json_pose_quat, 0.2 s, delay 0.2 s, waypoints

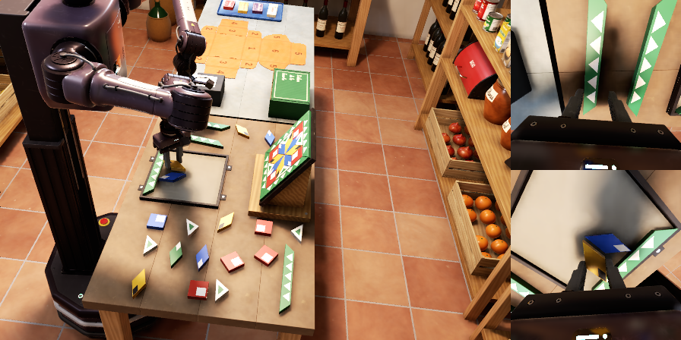R 280 -38 45, 0 0 -100, -77 -64 0, 33. L 293 223 43, 0 0 -100, -20 -98 0, 43. Base. Camera 475 -1185 1073, 5 74 -67, 100 0 7
{"right": {"position": [0.280, -0.038, 0.045], "rotation": [0.002, 0.906, -0.422, 0.001], "gripper": 0.033}, "left": {"position": [0.293, 0.223, 0.043], "rotation": [0.001, 0.995, -0.099, 0.002], "gripper": 0.043}, "base": [0.000, 0.000, 0.000]}

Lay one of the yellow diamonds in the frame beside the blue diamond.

{"right": {"position": [0.280, -0.038, 0.031], "rotation": [0.004, 0.906, -0.424, 0.003], "gripper": 0.027}, "left": {"position": [0.293, 0.222, 0.043], "rotation": [0.000, 0.995, -0.099, 0.002]}}
